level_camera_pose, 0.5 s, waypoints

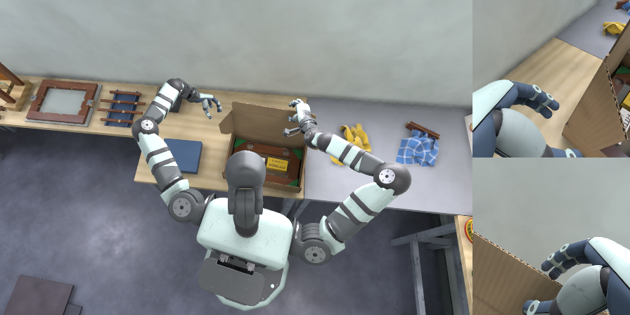R 176 1015 617, -35 82 46, 20 -42 89, 37, tips 13 14 105, 20 64 105, 5 64 105, -9 34 55. L -146 1131 689, 39 69 -61, -58 -33 -74, 50, tips 12 -8 104, 20 -70 105, 5 -70 105, -8 -33 56. Base. Camera 1397, -4 92 38, 100 4 0
R544754404465582546520458589037t500500500i500500500m500500500r500500500 L463783422539569439442467426050t500500500i500500500m500500500r500500500 B500500500

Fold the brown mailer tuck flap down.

R544755404465582546520459589030t500505500i500495500m500496500 L463783422538569439441467426050
